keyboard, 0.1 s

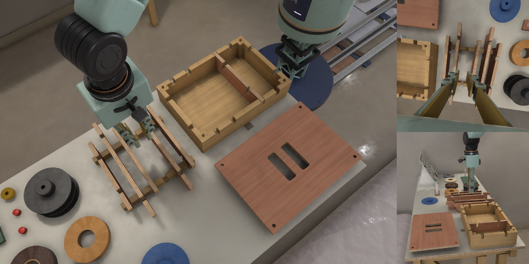R -184 703 352, 1 100 2, -81 2 -59, 25. Camera 1659, -4 89 45, 100 4 0

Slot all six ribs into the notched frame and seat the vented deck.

> a18 s16
